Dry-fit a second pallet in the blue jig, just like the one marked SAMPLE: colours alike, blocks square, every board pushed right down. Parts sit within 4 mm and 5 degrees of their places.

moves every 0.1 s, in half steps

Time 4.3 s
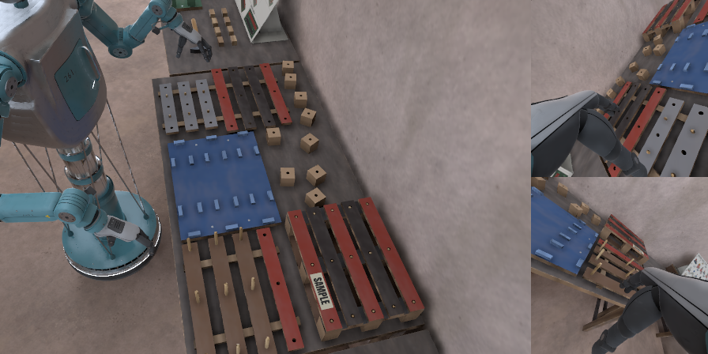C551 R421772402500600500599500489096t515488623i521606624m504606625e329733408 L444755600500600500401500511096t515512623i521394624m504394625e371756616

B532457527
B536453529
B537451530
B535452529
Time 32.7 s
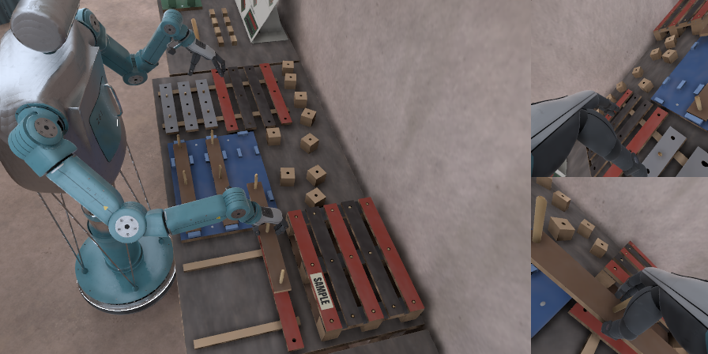C551 R519787430500600500597500524045t515515624i521574626m504574625e426741402 L459755577500600500400500495096t515512623i521394624m504394625e389761584

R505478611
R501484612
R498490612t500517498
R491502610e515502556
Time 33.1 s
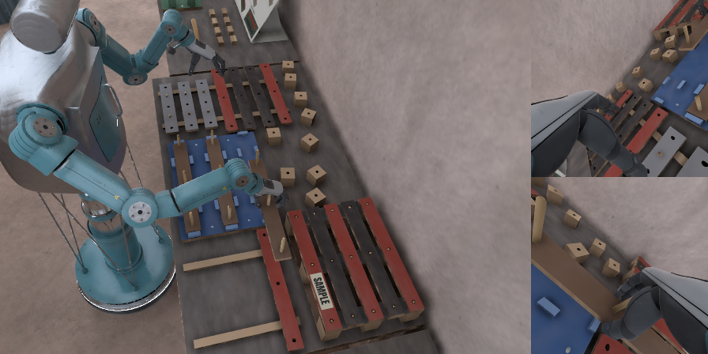C551 R519784454500600500597500524045t515514625i521574626m504574625e430742414 L459755577500600500400500495096t515512623i521394624m504394625e389761584

R487510608
R481518608t501519497
R477522609
R472526607
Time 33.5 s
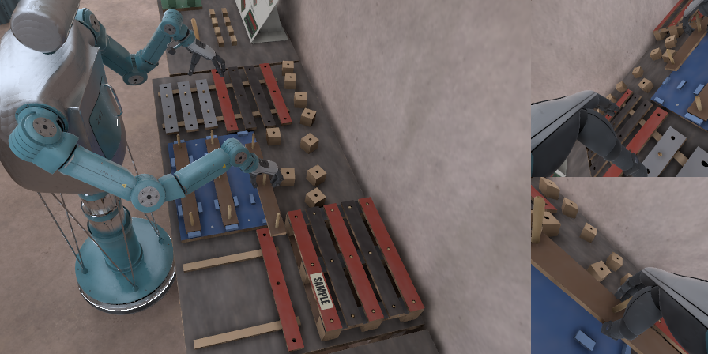C551 R516788474500600500597500524045t515514625i521574626m504574625e432743428 L459755577500600500400500495096t515512623i521394624m504394625e389761584

R470526604
R467530599
R469534589e495496555
R476538564e501490537
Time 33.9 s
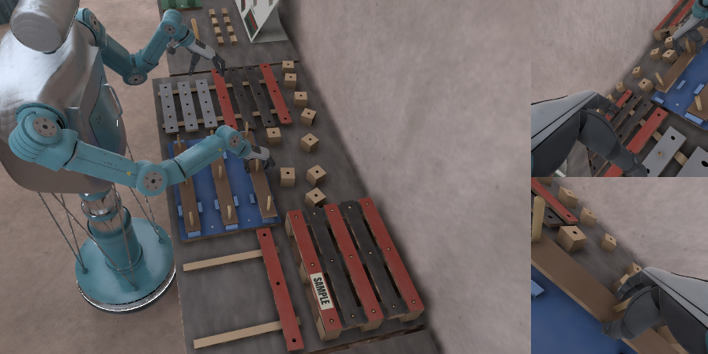C551 R509795497500600500597500524045t515514625i521574626m504574625e431744441 L459755577500600500400500495096t515512623i521394624m504394625e389761584

R487534536e503490519
R494524514e505494506
R500510503e504496499
Re503498497
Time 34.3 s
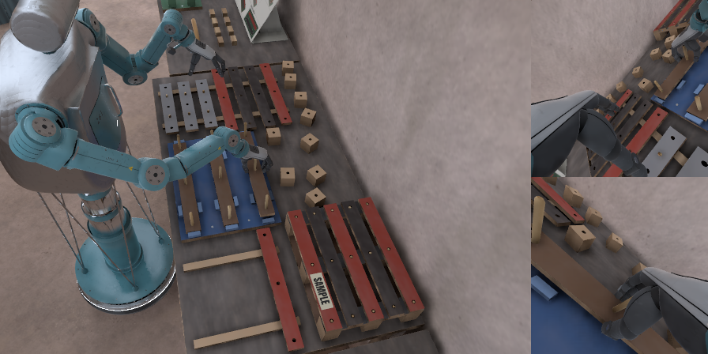C551 R508800500500600500597500524045t515514625i521574626m504574625e431743444 L459755577500600500400500495096t515512623i521394624m504394625e389761584

hold
hold
R500500500503500500500
R500500500506498500500
R500504500506498500500
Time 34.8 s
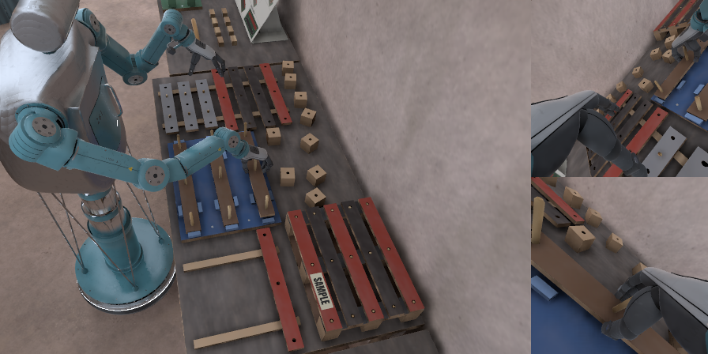C551 R508800500500600502597499525045t515514625i521574626m504574625e431743443 L459755577500600500400500495096t515512623i521394624m504394625e389761584

R500506500
R499510499
R499510501e504496499
R499512501e506494500
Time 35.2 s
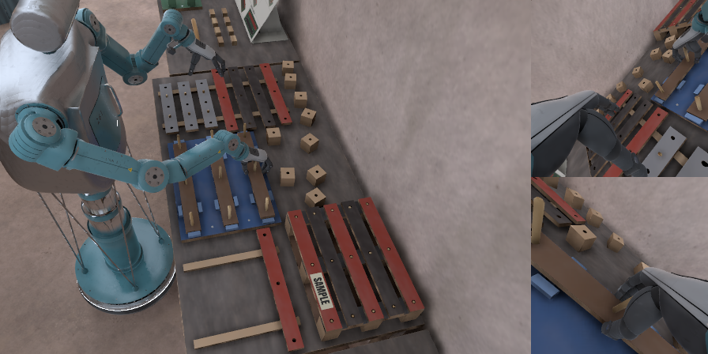C551 R508802500500600503597499525045t515514625i521574626m504574625e431743443 L459755577500600500400500495096t515512623i521394624m504394625e389761584

R501510499e504494502
R500512500e501498501
R500510500
hold
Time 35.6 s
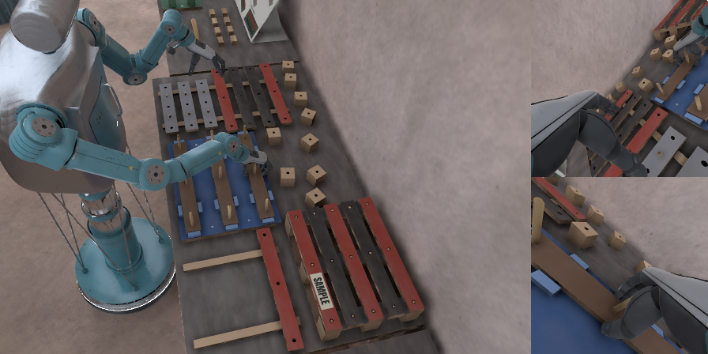C551 R508804500500600503597499525045t515514625i521574625m504574625e432742443 L459755577500600500400500495096t515512623i521394624m504394625e389761584

hold
Rt501518497m501494499
Rt500508499i500495499m500497499
R500500500t500499500i500501500m499500500
Rm500501500
R500496500t500499500i500502500m500502500
R500488500t500498500i500502500m500502500
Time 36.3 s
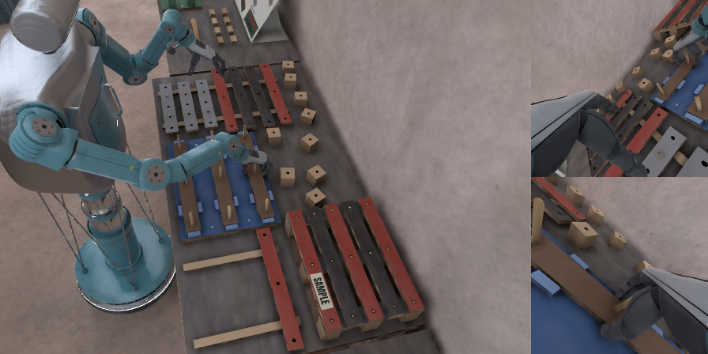C551 R508804500500600503597499525049t515512625i521576626m504576625e432742443 L459755577500600500400500495096t515512623i521394624m504394625e389761584

R501478499t500497500i500503500m500503500
R500468494t500492500i500510500m500510500
R499460484t500489500i500514500m500514500
R498454462t500488500i500515500m500515500
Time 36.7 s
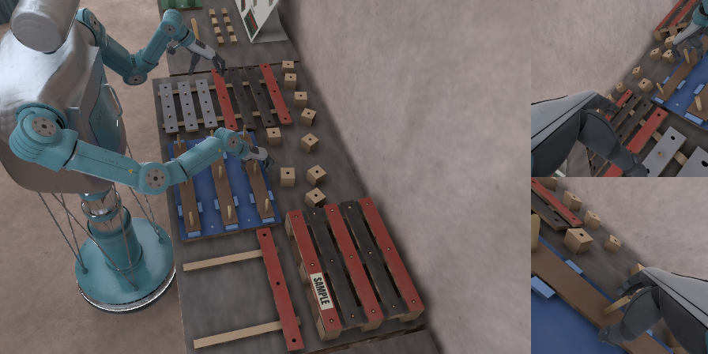C551 R508796498500600503597499525070t515503625i521588626m504588626e433742439 L459755577500600500400500495096t515512623i521394624m504394625e389761584

R498450438499500501500t500493500
R499452421
R498454413497500500500e499492418
R498456411497500500500
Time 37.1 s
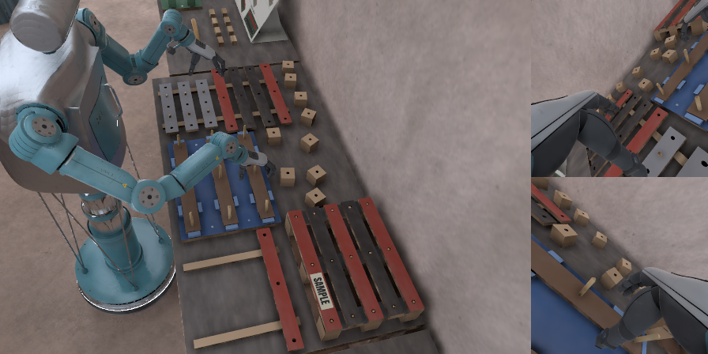C551 R507786481501600502597499525082t515498625i521595626m504595626e432742424 L459755577500600500400500495096t515512623i521394624m504394625e389761584

R498456411
R498458413499500501500
R498460419
R498468438497500500500
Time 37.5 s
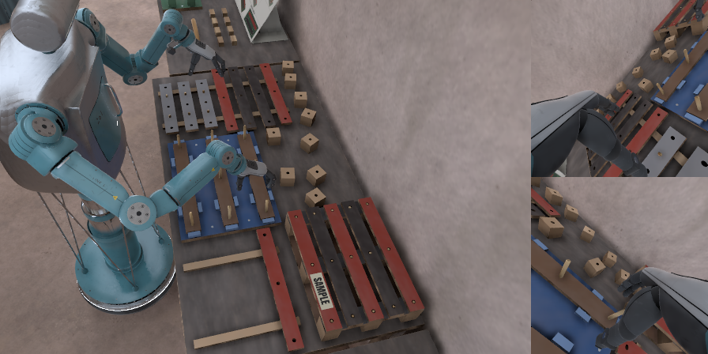C551 R507778463501600501597499525082t515498625i521595626m504595626e430740408 L459755577500600500400500495096t515512623i521394624m504394625e389761584

R500480457
R500490479499500501500
hold
hold
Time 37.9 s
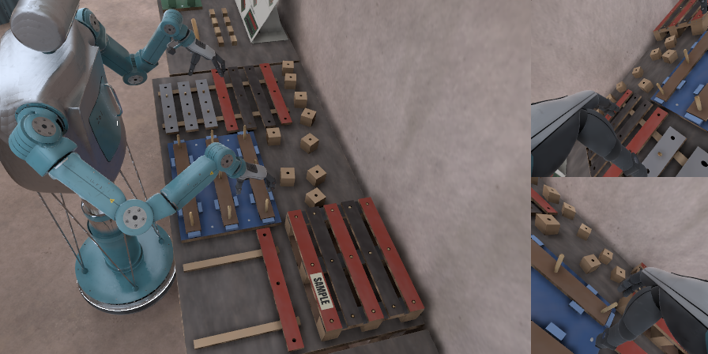C551 R507776459500600500597500525082t515498625i521595626m504595626e429738404 L459755577500600500400500495096t515512623i521394624m504394625e389761584

hold
B501500497
B502501489
B504501478
B507501466
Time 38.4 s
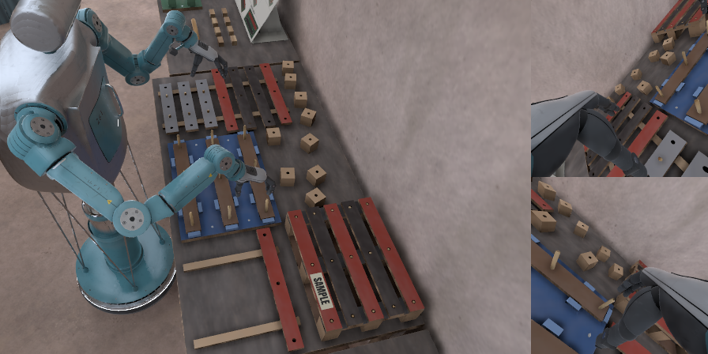C551 R506776455500600500598500522082t515498625i521595626m504595626e427738402 L462755574500600500400500498096t515512623i521394624m504394625e393761583

B510502455
B512503446
B513503438
B515503431
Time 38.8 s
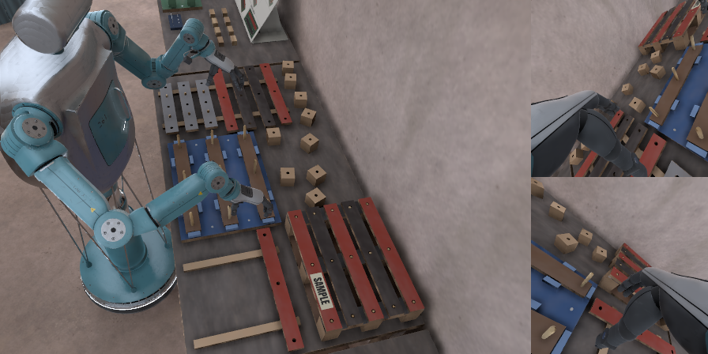C551 R504776437500600500600500509082t515498625i521595626m504595626e417738394 L477755560500600500401500511096t515512623i521394624m504394625e412761578

B516503426
B516503423
B516503422
B517503423
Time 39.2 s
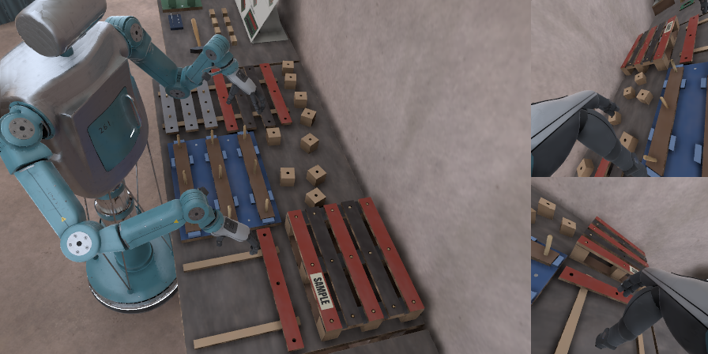C551 R495776407500600500599500486082t515498625i521595626m504595626e400738385 L496755533500600500406500533096t515512623i521394624m504394625e437761565

B516503426
B515502431
B513502437
B512502444
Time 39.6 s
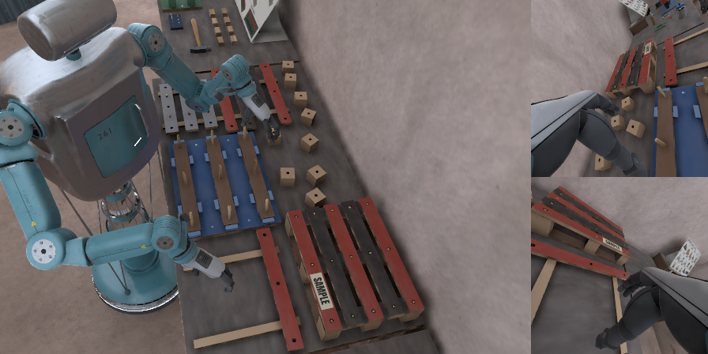C551 R478776378500600500593500463082t515498625i521595626m504595626e383738380 L510755501500600500416500555096t515512623i521394624m504394625e458761548

B510502453
B508502464
B505502475
B502501487
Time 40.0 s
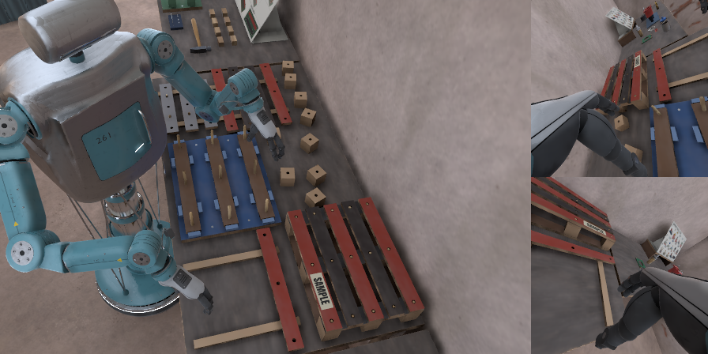C551 R468776365500600500588500452082t515498625i521595626m504595626e374738378 L513755484500600500423500564096t515512623i521394624m504394625e467761537

hold
hold
hold
hold
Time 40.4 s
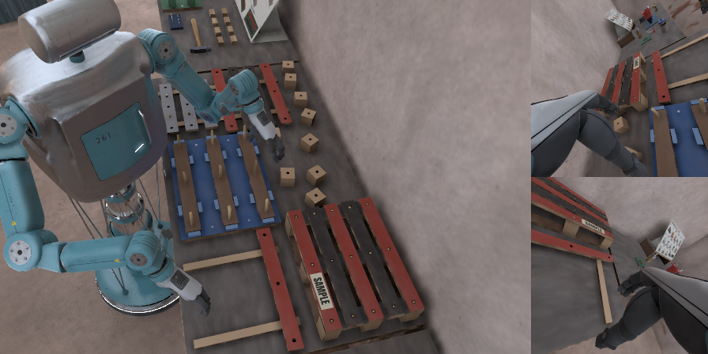C551 R467776365500600500587500451082t515498625i521595626m504595626e373738379 L513755483500600500424500565096t515512623i521394624m504394625e467761537

hold
L517512507500502500500t500498501i500502501m500503500e504494523
L539528514500504500500t500492501i500508501m500508500e506488543
L562544522500508500500t500489501i500511501m500512500e505488544
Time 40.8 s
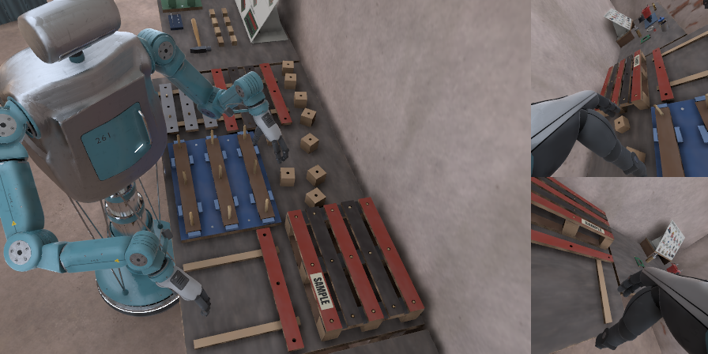C551 R467776365500600500587500451082t515498625i521595626m504595626e373738379 L519759485500600500425500566092t515507624i521400626m504399625e468760541

L575554527500510500500t500488500i500513500m500512500
L582560529500510500500t500496500i500501500m500501500
L586560531500510500500t500487501i500507501m500504500
L587560532499510499500t500497500i500503500m500504500
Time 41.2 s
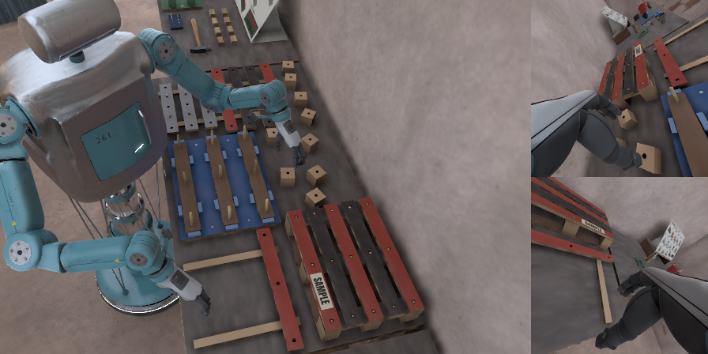C551 R467776365500600500587500451082t515498625i521595626m504595626e373738379 L536771491499600500431499572071t515495625i521409626m504407625e470757546

L587560532499510499500t500491500i500506500m500504500
L586562531500510497500t500502499i500498499
L585562529500510497500i500499500m500501500
L583562528501510499500
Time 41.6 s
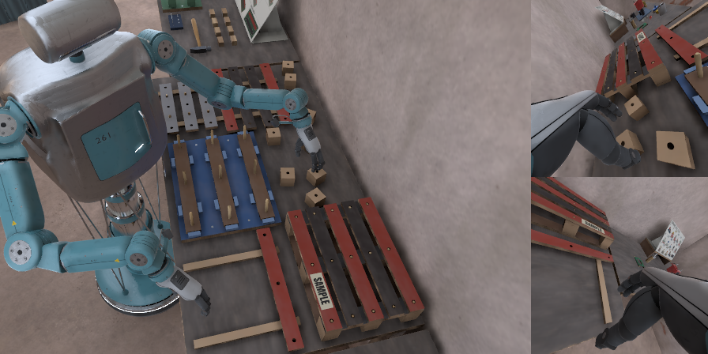C551 R467776365500600500587500451082t515498625i521595626m504595626e373738379 L554785497500600500436500577069t515494624i521410626m504410625e476753546

L576560526501510499500t500502500
L554554519
L531542510500504497500
L513524502
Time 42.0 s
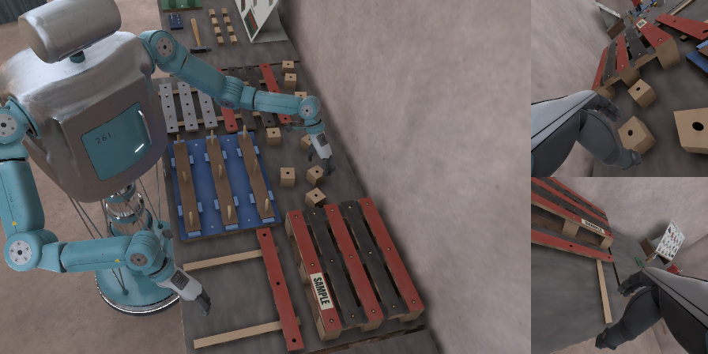C551 R467776365500600500587500451082t515498625i521595626m504595626e373738379 L564795501500600500439500580070t515496624i521411626m504410625e483748541

hold
L501500499500500500500
hold
hold
L500526494t500496500i500501500m500503500
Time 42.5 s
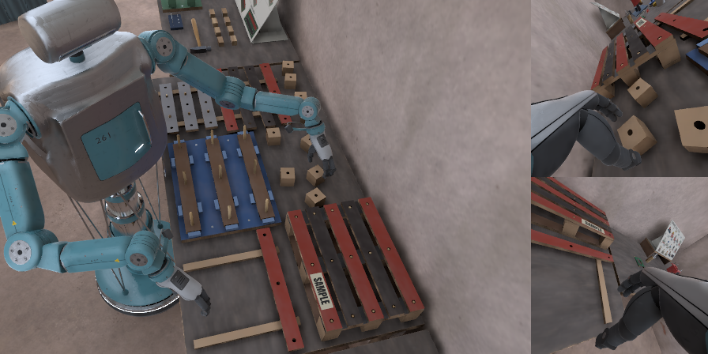C551 R467776365500600500587500451082t515498625i521595626m504595626e373738379 L564795501500600500440500580070t515496624i521411626m504410625e484747540

L500548492t500491500i500507500m500508500
L499544493t500487500i500510500m500512500
L500522497t500488500i500510500m500512500
L500508500t500491500i500511500m500506500
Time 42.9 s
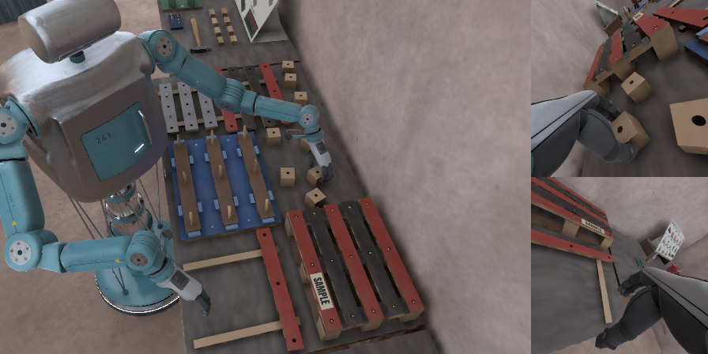C551 R467776365500600500587500451082t515498625i521595626m504595626e373738379 L565803499500600500440500580049t515484624i521420626m504422625e484748538

Lt500504500i500505500m500500499
L500502500t500498499i500503499m500502499
Lt501485498i500508498m500506499
Lt502473495i500514497m500509499
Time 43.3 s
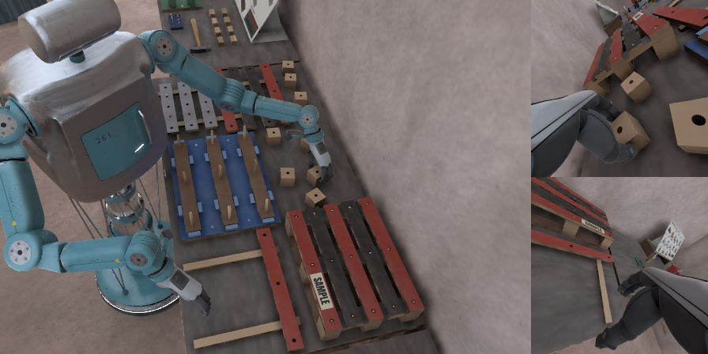C551 R467776365500600500587500451082t515498625i521595626m504595626e373738379 L565803499500600500440500580045t515484624i521424625m504423625e484748537

Lt502472494i499516497m500509498
L500498500500502500500t502472493i499518496m500511497
hold
L500492500t502474494i500517497
L499474499t501475495i500516497m500510498
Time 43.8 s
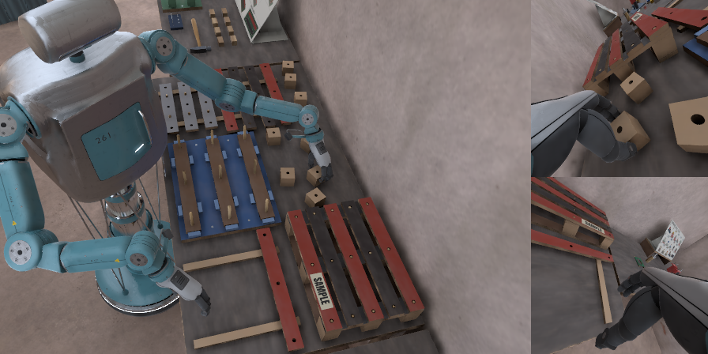C551 R467776365500600500587500451082t515498625i521595626m504595626e373738379 L564803499500600500440500580044t516483624i521424625m504424625e484748538

L496454496t501477495
L479440479500506500500t501478495i499514497m500509498
L458438462500510500500t501479496i499513498
L440444444500514500500t501481496m501508498e477522502
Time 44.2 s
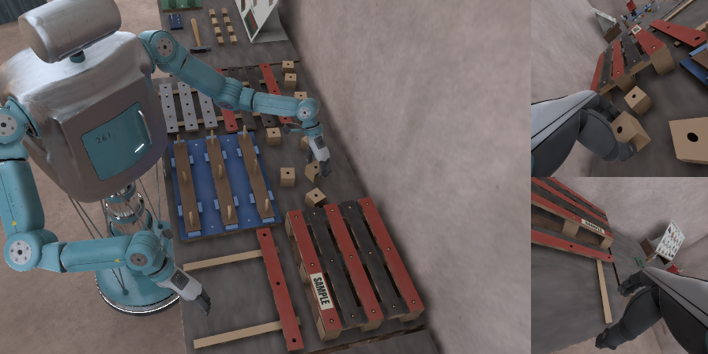C551 R467776365500600500587500451082t515498625i521595626m504595626e373738379 L560791495500600500443500582044t516483624i521424625m504424625e482749540

L427452433499518501500i500512498
L423458429499520501500
L424460426499520501500m500508498
L425462428500518500500
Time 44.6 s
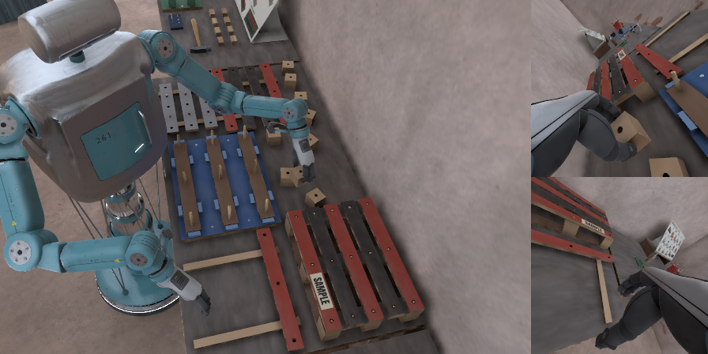C551 R467776365500600500587500451082t515498625i521595626m504595626e373738379 L544782481501600500455500589045t516483624i521424625m504424625e477753539

L422464427500520500500t501479496i500513498
L422464427499520501500
L425466428500520503500
L430474434500518503500e494508463
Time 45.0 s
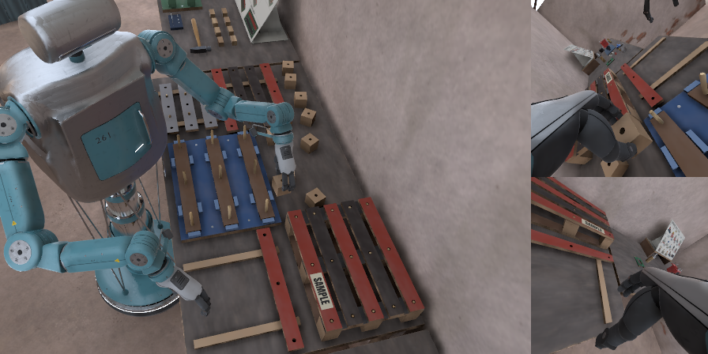C551 R467776365500600500587500451082t515498625i521595626m504595626e373738379 L528774466501600500468500595045t516483624i521424626m504424625e476755534

L438486443500514500500
L458502462500510500500
L479516479499506501500
L492518491
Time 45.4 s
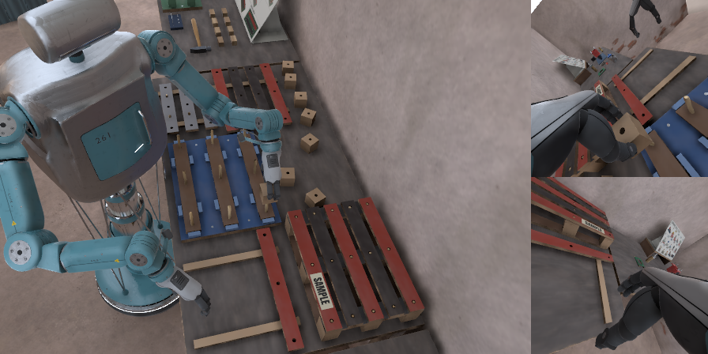C551 R467776365500600500587500451082t515498625i521595626m504595626e373738379 L519774457500600500475500597045t516483624i522424626m504424625e474757529

L497510497
L500504500
hold
Lt500480497
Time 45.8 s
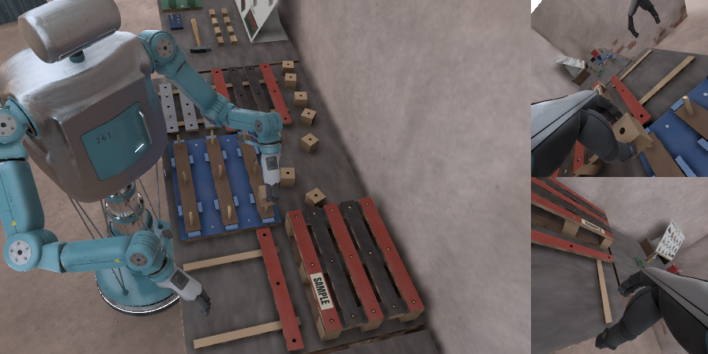C551 R467776365500600500587500451082t515498625i521595626m504595626e373738379 L518776457500600500475500597045t516483624i522424626m504424625e473758529

hold
hold
L500496503501502499500
L500496503500504497500
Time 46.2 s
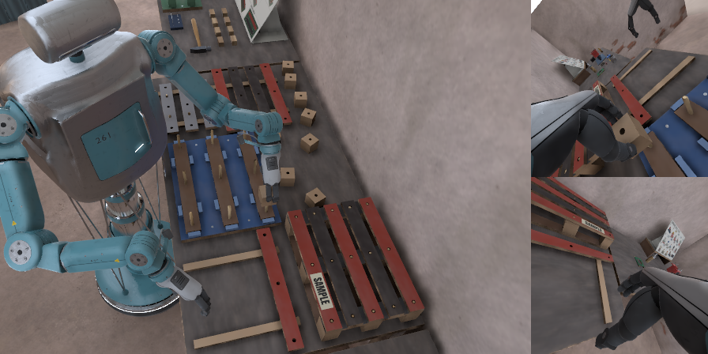C551 R467776365500600500587500451082t515498625i521595626m504595626e373738379 L518776457500600500476500597045t515484625i522424626m504424625e473758529

L501504501499504499500t502481496i499511498
L501518501
L500532500
L499544499
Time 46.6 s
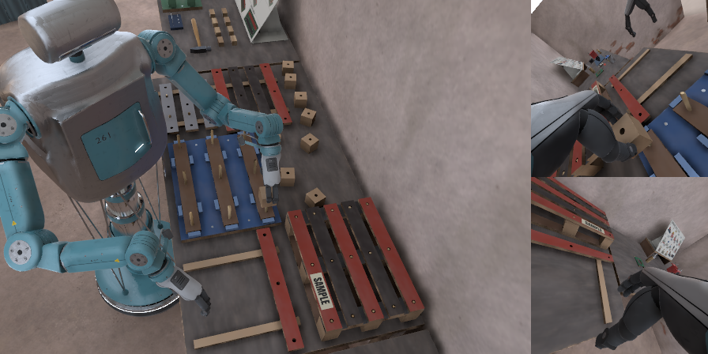C551 R467776365500600500587500451082t515498625i521595626m504595626e373738379 L518778457501600499478501597045t515484624i521424626m504424625e472758530

L500556500t501479496i500512498
L501564501
L500556500
L500544500
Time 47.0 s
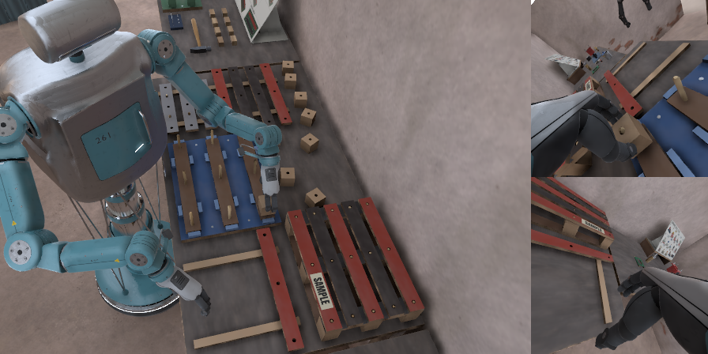C551 R467776365500600500587500451082t515498625i521595626m504595626e373738379 L518791457500600500478501597045t515484624i521424626m504424625e468761532

L500524500
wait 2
Lt501490499i499506499m500504499
L500500500t500501500i500501500m500501500
Li500499500m500499500
L500496500t500501500i500498500m500498500
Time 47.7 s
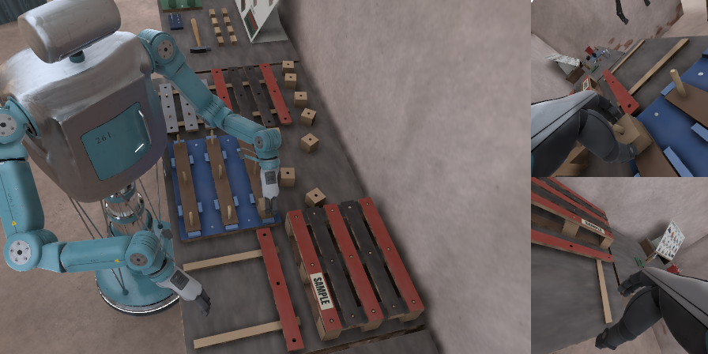C551 R467776365500600500587500451082t515498625i521595626m504595626e373738379 L518794457501600499478501597047t515486625i521424626m504424625e468761532

L499488501t500501500i500498500m500497500
L500478500t500502500i500497500m500497500
L500468500t500506500i500493500m500494500
L504462502t500505500
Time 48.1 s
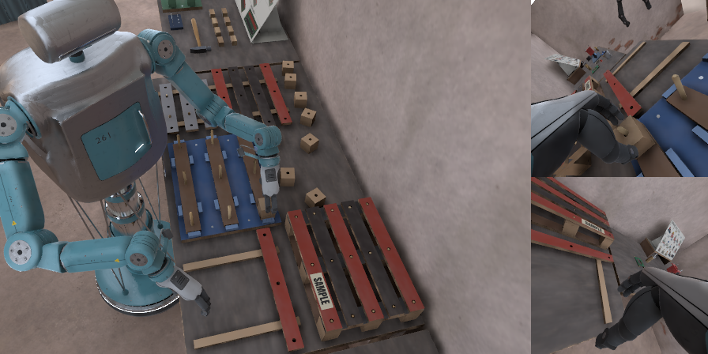C551 R467776365500600500587500451082t515498625i521595626m504595626e373738379 L518790457501600499478501597054t515488625i521419626m504419625e469760532

L522462507500494500500m500496500
L543470515500488500500t500501500e519488491
L568484525500482500500
L586492531500478500500
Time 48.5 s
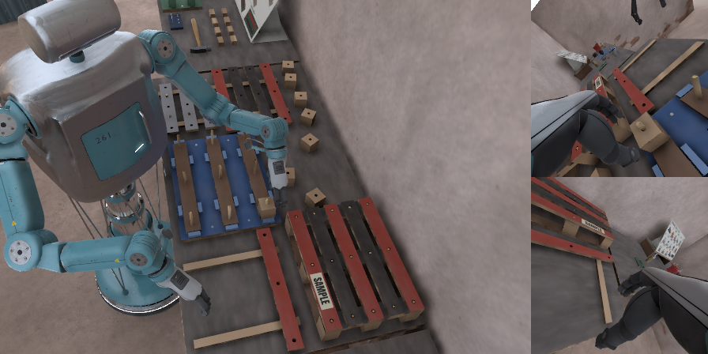C551 R467776365500600500587500451082t515498625i521595626m504595626e373738379 L524784459501600499472501596061t515491625i521415626m504415625e473758531

L596498535500474500500
L596504535501474501500
L594510534500474500500
L592516534501476499500
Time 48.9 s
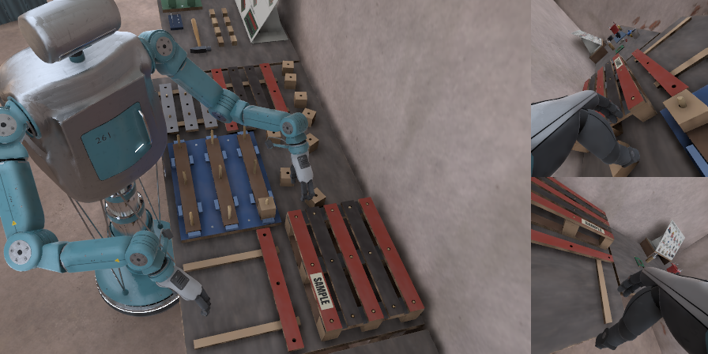C551 R467776365500600500587500451082t515498625i521595626m504595626e373738379 L547784467500600500453500588061t515492625i521415626m504415625e480752528

L582532532501478499500
L568544525501482499500
L543548515500488497500
L522540507500494497500
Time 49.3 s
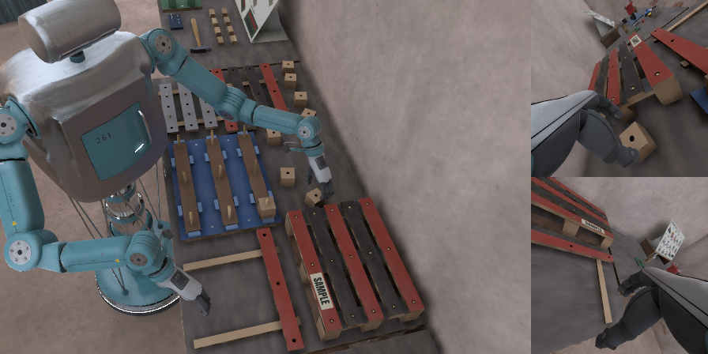C551 R467776365500600500587500451082t515498625i521595626m504595626e373738379 L561792472500600500442500582061t515492625i521415626m504415625e485747525

L508524503
hold
hold
hold
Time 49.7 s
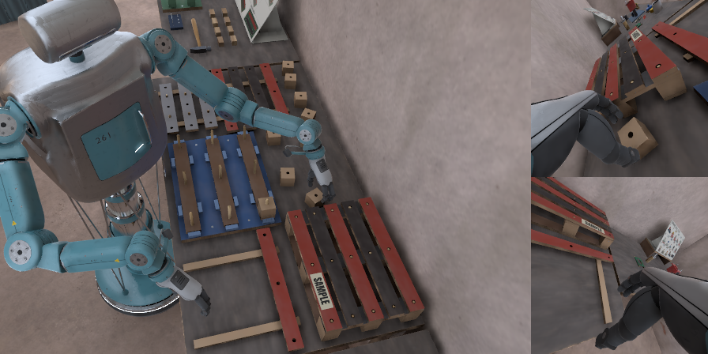C551 R467776365500600500587500451082t515498625i521595626m504595626e373738379 L562795473500600500441500581061t515492625i521415626m504415625e486746524

L496524501500498500500
L494544502
L496542504
L499524501
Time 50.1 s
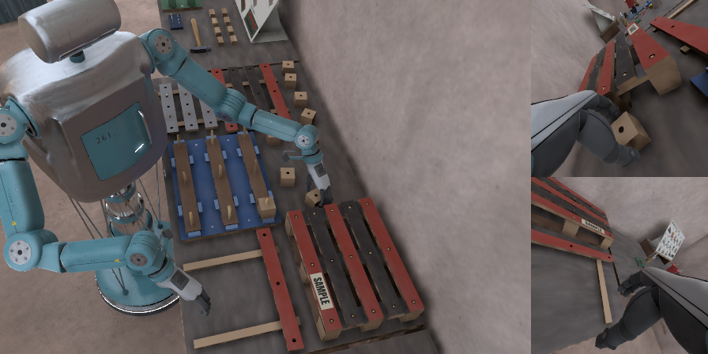C551 R467776365500600500587500451082t515498625i521595626m504595626e373738379 L561802473500600500441500581061t515492625i521415626m504415625e484747524

L500510500
hold
hold
L500502500t500497500i500502500m500503500
Lt500492500i500508500m500508500
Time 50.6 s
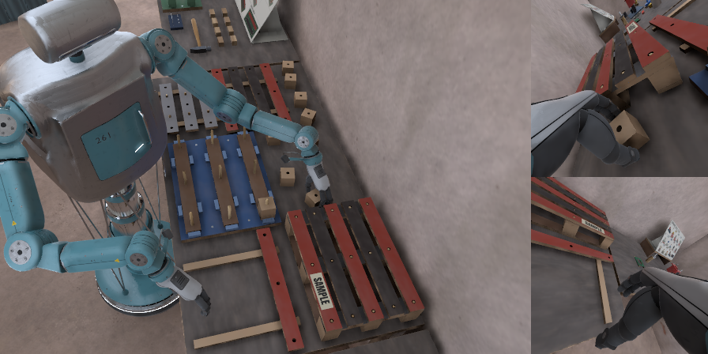C551 R467776365500600500587500451082t515498625i521595626m504595626e373738379 L561803473500600500441500581059t515490625i521416626m504417625e484747523

L500502500499500501500t500488500i500511500m500512500
Lt500498500i500501500m500501500
Lt501490499i500505499m500502499
Lt501480496i499511498m500505498
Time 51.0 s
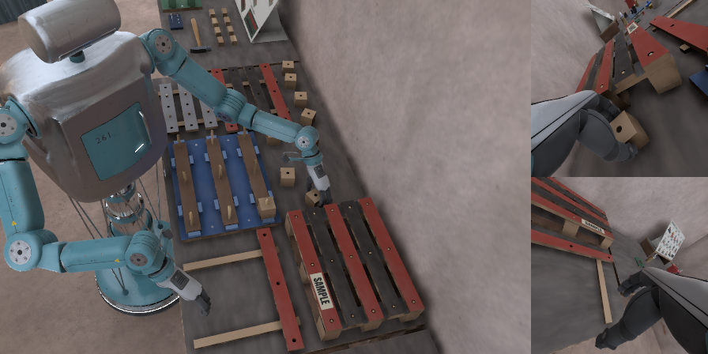C551 R467776365500600500587500451082t515498625i521595626m504595626e373738379 L561803473500600500441500581046t515483625i521422625m504422625e484747523

Lt502473494i499517497m500509498
L501498499m500509498
L501496499t502474493i500519496m501512497
L500496500
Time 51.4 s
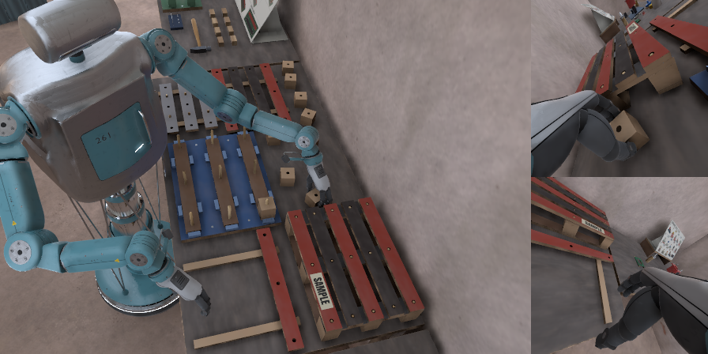C551 R467776365500600500587500451082t515498625i521595626m504595626e373738379 L561803473500600500441500581044t516482624i521423625m504423625e485747523

L500492500t501475494m500511498
L497474500i499517497
L492452497501502499500t501476494i499516497m500510498
L469432490501506499500t501477495i499515497m500509498
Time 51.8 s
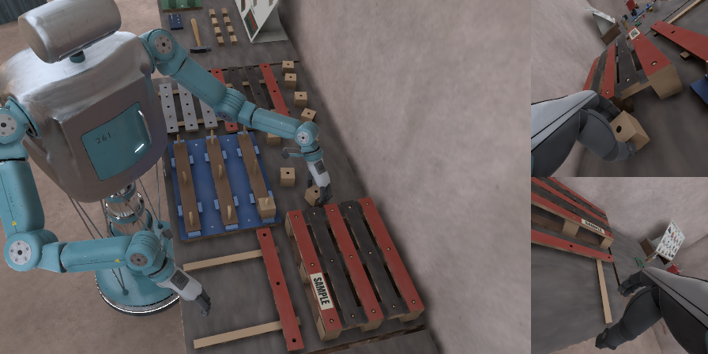C551 R467776365500600500587500451082t515498625i521595626m504595626e373738379 L560796473501600500442500581044t515482624i521423625m504423625e484748525

L443422481500508500500t501479496i499514498
L424424474499512501500t501480496i500513498m500508498
L414432472500514503500i500513498
L408440469501514501500t501481496e474524507
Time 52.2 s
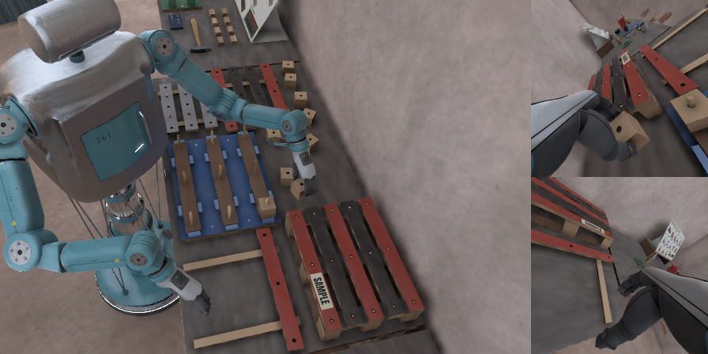C551 R467776365500600500587500451082t515498625i521595626m504595626e373738379 L544781468501600500449500586045t515483624i521423625m504423625e480752530

L404446467500514500500i499512498
L400454466499516501500
L396462464500516503500
L393474464500516503500
